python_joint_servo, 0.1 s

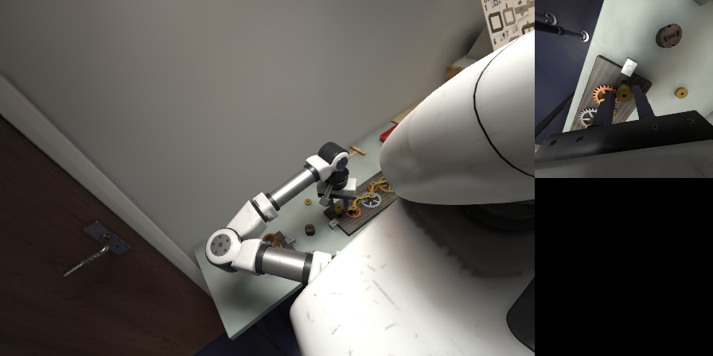R joints -43 91 78 138 80 97 137, 523 -141 69, -1 -1 -100, 80 60 -1, 33. Torso joints 507. Base. Camera 148 202 746, 68 -26 -68, -56 -79 -26
arm.servo_j([-0.744, 1.580, 1.360, 2.412, 1.400, 1.694, 2.387])
arm.gripper.move(0.033)
torso.move(0.507)
base.move(0.000, 0.000, 0.000)

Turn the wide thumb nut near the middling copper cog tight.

arm.servo_j([-0.751, 1.622, 1.376, 2.411, 1.384, 1.654, 1.904])
